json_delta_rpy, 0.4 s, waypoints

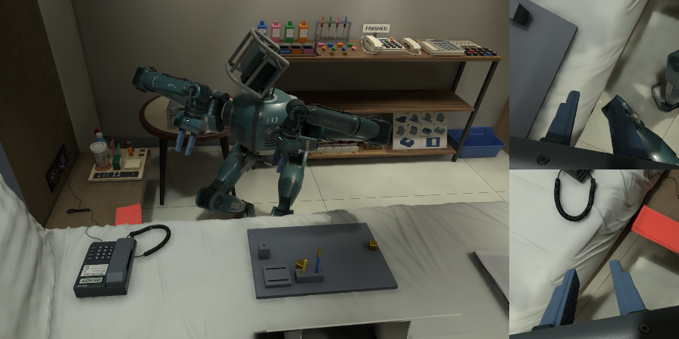R 415 -179 816, 46 -13 -88, -27 -96 0, 35. L 375 155 808, 14 -19 -97, -78 -62 1, 33. Base. Camera 1405 379 1547, -78 -23 -59, -31 95 4

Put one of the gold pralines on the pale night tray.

{"right": {"position": {"x": 0.1, "y": 0.0, "z": 0.0}, "rotation": {"roll": 0.0, "pitch": 0.0, "yaw": -0.5}, "grip": 0.29}, "left": {"position": {"x": 12.3, "y": 9.5, "z": -2.9}, "grip": 0.26}}
